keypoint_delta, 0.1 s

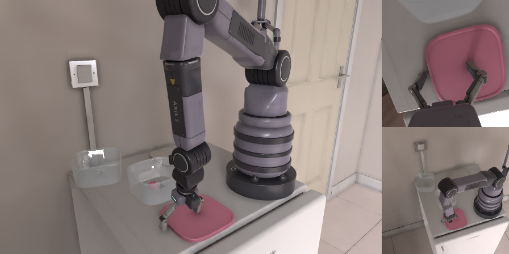R -27 408 566, -14 94 31, 79 -8 60, 85. Camera 1268, 0 30 95, 100 1 0

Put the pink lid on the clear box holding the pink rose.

R500498500503500502496501497
